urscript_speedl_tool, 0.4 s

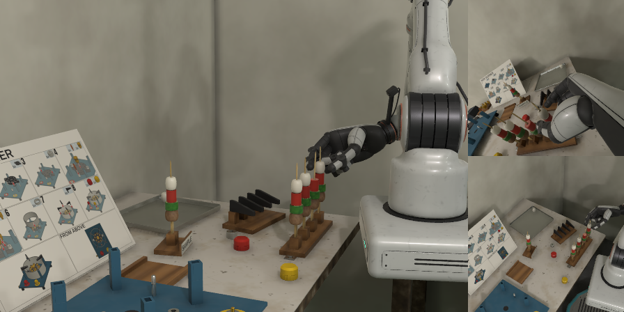R 228 363 1565, -50 40 -77, -81 10 58, 17, tips 21 48 176, 22 109 178, 9 62 99, -14 57 88, -31 56 80. Base. Camera 522, 0 21 98, 100 0 0

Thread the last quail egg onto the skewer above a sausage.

speedl(in_tool([0.001, 0.000, -0.030, 0.01, -0.15, 0.00]), a=5)
rq_move(186)
set_thumb([0.000, -0.013, 0.000])
set_index([0.000, -0.009, 0.000])
set_middle([0.000, 0.002, 0.007])
set_ring([0.000, 0.001, 0.007])
set_little([0.002, -0.001, 0.006])
set_base([0.000, 0.000, 0.000])
